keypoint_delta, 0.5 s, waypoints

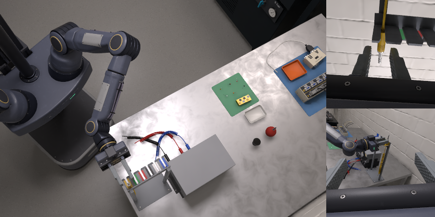R -542 956 210, 100 7 -3, -1 -30 -95, 110. L -79 1084 147, 50 -18 -84, 86 0 51, 30. Base. Camera 1444, 4 94 35, 100 -4 0

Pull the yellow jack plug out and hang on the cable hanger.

R500500500500500500500500500 L469516553501499500501499500 B500500500
